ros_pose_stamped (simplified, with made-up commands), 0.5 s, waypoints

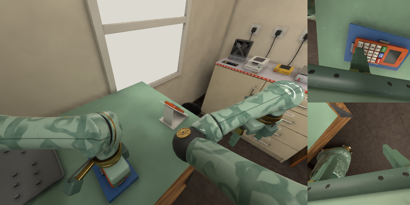R 402 -424 47, 0 0 -100, 2 -100 0, 110. L 375 56 53, 0 0 -100, 87 49 0, 0. Base. Camera 204 -18 461, 75 -17 -63, -21 -98 0
right_pose: {position: {x: 0.4017, y: -0.4239, z: 0.0474}, orientation: {x: 1.000, y: 0.009, z: -0.001, w: 0.000}}
right_gripper: {position: 0.1100}
left_pose: {position: {x: 0.3754, y: 0.0557, z: 0.0526}, orientation: {x: -0.504, y: -0.864, z: 0.001, w: 0.000}}
left_gripper: {position: 0.0000}
base: {forward: 0.0000, left: 0.0000, turn_left: 0.000}

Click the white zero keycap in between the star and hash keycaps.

right_pose: {position: {x: 0.4016, y: -0.4237, z: 0.0474}, orientation: {x: 1.000, y: 0.009, z: -0.001, w: 0.000}}
left_pose: {position: {x: 0.3533, y: 0.0480, z: 0.0807}, orientation: {x: -0.504, y: -0.864, z: 0.001, w: 0.001}}
left_gripper: {position: 0.0284}
base: {forward: -0.0001, left: 0.0001, turn_left: 0.000}
